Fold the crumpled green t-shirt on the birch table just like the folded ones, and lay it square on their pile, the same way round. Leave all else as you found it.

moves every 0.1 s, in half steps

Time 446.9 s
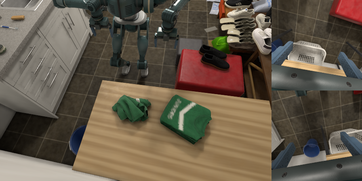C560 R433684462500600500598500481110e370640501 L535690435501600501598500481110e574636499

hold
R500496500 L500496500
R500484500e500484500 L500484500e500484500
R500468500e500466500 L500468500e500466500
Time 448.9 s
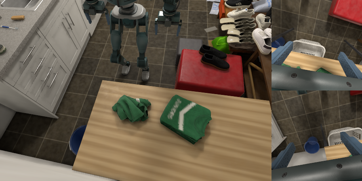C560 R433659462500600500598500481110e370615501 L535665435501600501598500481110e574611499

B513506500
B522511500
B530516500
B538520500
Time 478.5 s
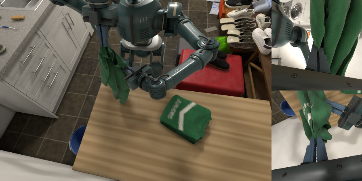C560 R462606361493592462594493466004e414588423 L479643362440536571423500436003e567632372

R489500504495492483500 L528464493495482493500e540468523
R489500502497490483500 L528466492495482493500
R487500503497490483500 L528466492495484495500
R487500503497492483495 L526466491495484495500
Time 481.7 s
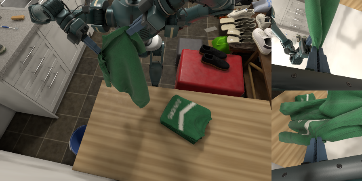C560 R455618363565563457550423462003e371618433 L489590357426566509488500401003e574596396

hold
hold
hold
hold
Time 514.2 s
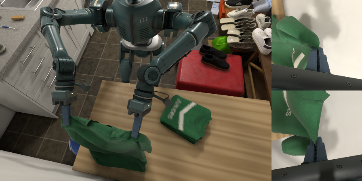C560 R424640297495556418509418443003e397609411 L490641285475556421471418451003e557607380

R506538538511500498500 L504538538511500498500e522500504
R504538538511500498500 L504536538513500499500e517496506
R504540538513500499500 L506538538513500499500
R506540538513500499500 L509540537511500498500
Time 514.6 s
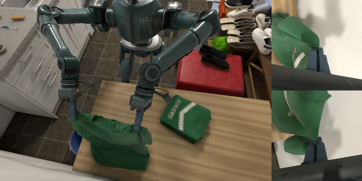C560 R425650306496564423508424436003e393609414 L491650294476564427470423443003e562606381

R508538538511500498500 L506540538511500496500
R506538538511500498500 L506538538513500497500
R506538538513500499500 L506538538513500499500
R506538538513500499500 L506540538511502498500
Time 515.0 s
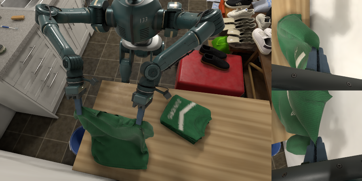C560 R427659315497570429507429430003e390609416 L493659302477570433469429437003e565606382

R506538538511500498500 L506540538511502498500
R505536534511500498500e492498509 L505536534511500498500e517518495
R504522521 L504522521e514518493
R503506507
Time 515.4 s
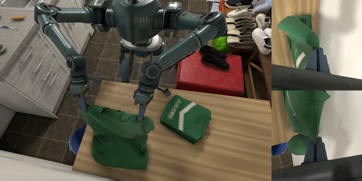C560 R428665320498574433506433426003e388609418 L494665308478574436468433433003e569609382

L500500502502500500500
hold
hold
R503518517504500499500 L503516515504500499500
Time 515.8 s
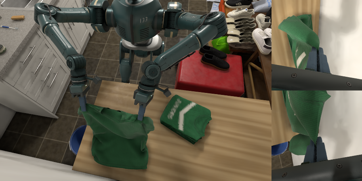C560 R428665321498574433506434426003e388609418 L494665309478575437468434432003e569609382

R506532530509500498500 L506530530509500498500
R504522521506500499500 L504522521
hold
R500500502
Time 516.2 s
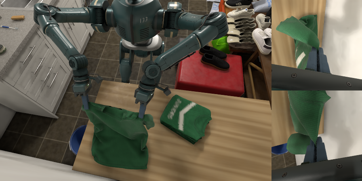C560 R429669325498577436506436423003e387609418 L495669312479577440467436430003e570610382

L500500500
hold
hold
hold
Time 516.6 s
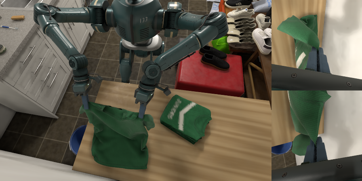C560 R429669325498577436506436423003e387609419 L494669313479577440467436430003e570610382

hold
hold
hold
hold
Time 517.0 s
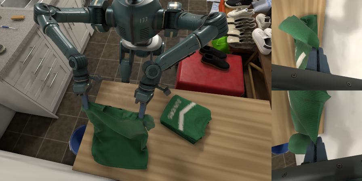C560 R429669325498577436506436423003e387609419 L494669313479577440467436430003e570610382

hold
hold
hold
hold
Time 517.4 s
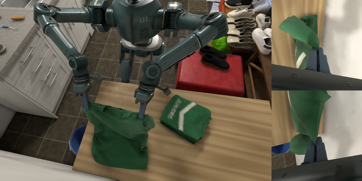C560 R429669325498577436506436423003e387609419 L495669312479577440467436430003e570610382

hold
hold
hold
hold
hold
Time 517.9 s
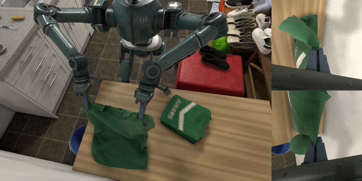C560 R429669325498577436506436423003e387609419 L494669312479577440467436430003e570610382

hold
hold
hold
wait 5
R503508517504500499500 L504508519504500499500
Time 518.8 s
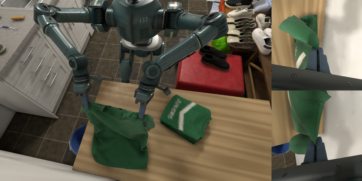C560 R429669325498577436506436423003e387609419 L494669313479577440467436430003e570610382

R505516534509500498500 L507516536509500498500
R506518542509500498500 L508518540509500498500
R506518542508500500500 L508520540509500498500
R506520540510500500500 L508520540511500498500
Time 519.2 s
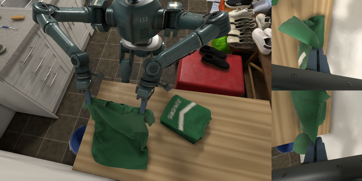C560 R430673333499581441505441419003e384609421 L496673321480581445466441426003e573610383

R506520540511500498500 L508518540511500498500
R506518540509500498500e493494513 L508518540509500498500e509494508
R506518542509500498500 L508520542509500498500e509494508
R506518542509500498500 L508520540509500498500e509498506
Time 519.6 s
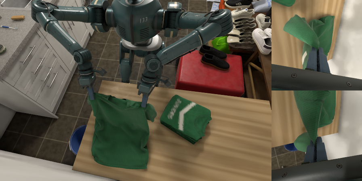C560 R432677342501585447504447415003e382609424 L498677330481585450466447423003e575609385

R506518540511500498500e484512507 L508520538511500498500e509500506
R506518540510500500500e481522504 L506518540511500498500
R506520540508500500500 L506518540509500498500
R506524538509500498500 L506522538509500498500
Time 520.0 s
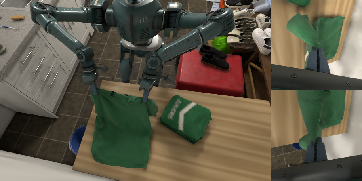C560 R433681351501588453504453412003e379612425 L500681339482588456465453419003e577609386

R506526538511500498500 L507526536511500498500
R505528536513500499500 L507528536513500499500
R505526534511500498500 L507528536511500498500
R505526536511500498500 L507528536511500498500
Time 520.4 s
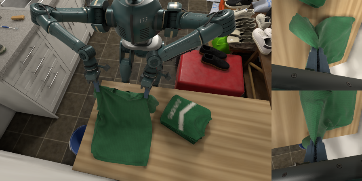C560 R435687359503591460503460409003e378613426 L501687347483592463464460416003e579610385

R507528536511500498500 L507526534511500498500
R507528536511500498500 L507526534511500498500
R505526536511500498500 L505528534511500498500e498502498
R505526536511500498500 L505528536511500498500
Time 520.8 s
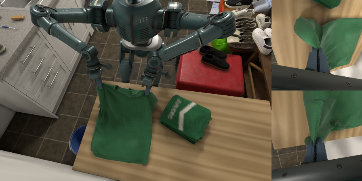C560 R436693367504594467503467406003e376615426 L503693355485594471464467413003e579612385

R505524534511500498500e500502498 L505524534511500498500
R504516521 L504516521
hold
hold
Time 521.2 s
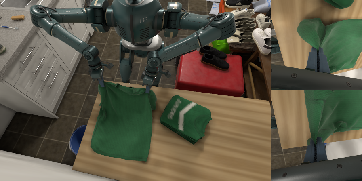C560 R437697372505596471502471404003e376616426 L503697359485596475464471411003e579613384

hold
hold
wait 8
R503508507499498504500 L503508507499502496500
R503516513500496510500e507506487 L505516515496504491500e490506490
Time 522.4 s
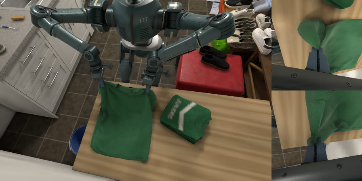C560 R437698373503596471504471404003e377616425 L504698360487596474462471412003e579612384

R503520517500496512500e506512483 L505520517496504489500e488512487
R503520517500496512500e508512483 L503520515496504489500e485512485
R503520517500498510500e512504482 L503520515496504489500e482512486
R503520517500498510500 L505520517496504489500e482512486
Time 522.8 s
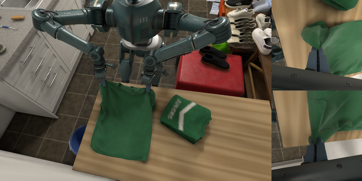C560 R438702376496596471508471405003e379617421 L505702363494596472458472414003e575615381

R503520517500496512500 L505520517496504489500e482512486
R503520517500496510500 L503520515496504491500e483516484
R501524515499496506500 L503522513497502493500e493526484
R501526513499496504500 L503526513499502496500e501536484
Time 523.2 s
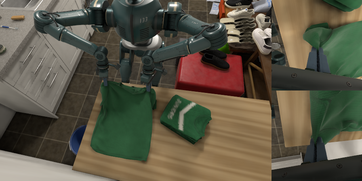C560 R438707380490595470514471405003e382618417 L505707367499595469453472416003e572619378

R501526513 L501526513500504498500e507542485
R502524511502498500500e494526489 L501526513500504500500e511544488
R503524513500496500500e487538491 L503526513e508542489
R501526513500496500500e491532492 L504526511500502498500e508542491
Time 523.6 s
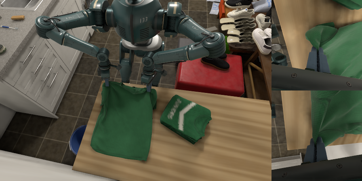C560 R439713382490595470516472405003e381623415 L506713370499595469451472417003e574628375

R501524513 L504524511500504498500e510548492
R502524511500498500500 L504524511e509546494
R502520509500496500500 L502522509500504500500e505536497
R501518506 L500520508e505528497
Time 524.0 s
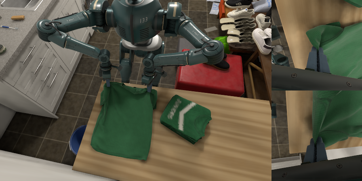C560 R439718384491595470518472406003e381627413 L506718372499595469449473419003e576638373

R501516506500496498500e494518499 L501516506502504502500e510526502
R501516506e490526500 L501516504e511526504
R501516506502496498500e492528500 L501516504502504500500e509526504
R501516504e492526500 L501516504e508524502
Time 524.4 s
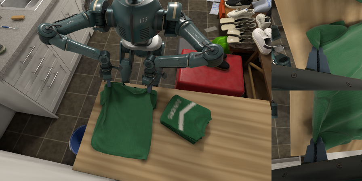C560 R439721386492595471520473406003e380632413 L507721373497595470447473420003e578644374

R501516504500498498500 L501516506500502502500e508524502
R501516504500496498500 L501516506502504502500e509526504
R503516507500496498500e496506499 L501516506e509524504
R501514504500498498500e496510501 L501516504502504500500e507522506
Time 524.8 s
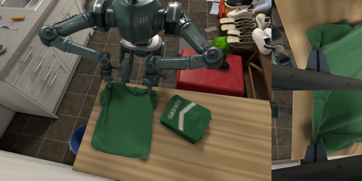C560 R440725387494595471522473406003e379635413 L507724374495595471446473420003e579649374

R499508504
hold
hold
hold
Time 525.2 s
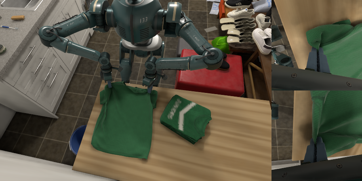C560 R440726387495596471522473406003e378636413 L507725375495596471445473421003e580651375

hold
hold
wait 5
R502500502500498500509 L501502504500500500510
R503500507500500500520 L503502507500500500520
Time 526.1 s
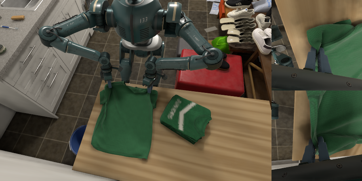C560 R440726388495596471523473406014e378636413 L507726375495596471445473421012e580651375

R502500509500500500500 L503500507
R501500506500500500517 L501500506500500500519
R501502506 L500500508
R500500508500500500506 L500498508500500500506e502514502
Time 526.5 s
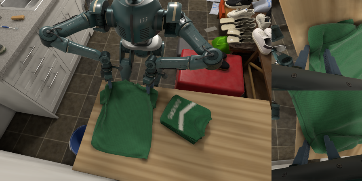C560 R440726389495596471522473406038e378636413 L507725377495596471445473421038e580651375

R500492510 L502492509
R502486511 L504488511
R502484511 L502484511
R502480509 L502480509
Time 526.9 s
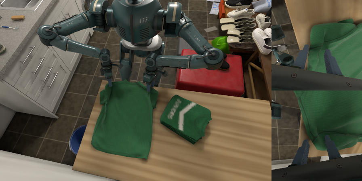C560 R440723392495596471522473406038e378635414 L508722379495596471445473421038e581652375

R501468504 L501468504
R498456498500500500503 L498456498500500500503
R497452495 L499450496
R500450492500502500500e496462518 L500448492e505464503
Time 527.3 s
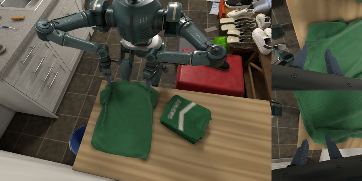C560 R440714391495596471522473406041e376630418 L508714379495596471445473421041e582647376

R496450479504510499500 L507450477504498499500
R494450462507518495500 L512452460508498500500
R491452455509522496500 L514452452510498500500
R489452455509524496503 L514450452510498500503
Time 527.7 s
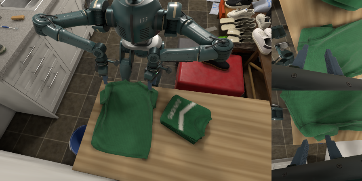C560 R439702383494597477508477403041e376623421 L510702370495597477446478419041e587641379

R491450455509524496500 L516450452509496498500
R490452457507524495500 L516452452509496498503
R491452455507524495500 L516452452508498500500
R491452455509522496500 L516450452508498500500
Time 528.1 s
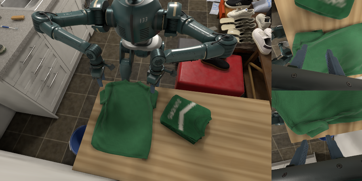C560 R436691373494599484489484402044e377620421 L514691359497599484448484416046e590637381

R492450458509522496500e516480493 L516452452511498498500
R492450458507524495504e518480491 L514450452511498498500
R491452455507524495500e518486490 L514452454509498498500
R491452455509524494500e521488486 L516452454509498498503
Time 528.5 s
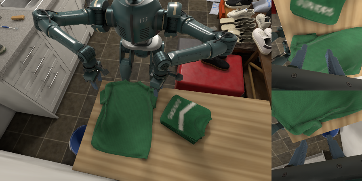C560 R435680364496600492471491405048e381617419 L517680349499600491449492414046e588634381

R493452456509524496500 L516450452508498500500
R492450458507522495500 L516450452508496500503
R492452458507522495500 L516452452509496498500
R492454460507522495503 L513454456509498498500
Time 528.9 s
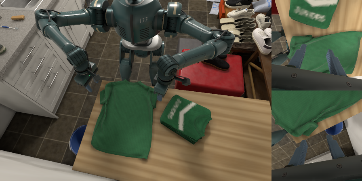C560 R433669354499600499455499411048e387614415 L520669338500600499451499413050e583630379

R495474474505514497500 L508474473
hold
R500500500 L500498500
hold
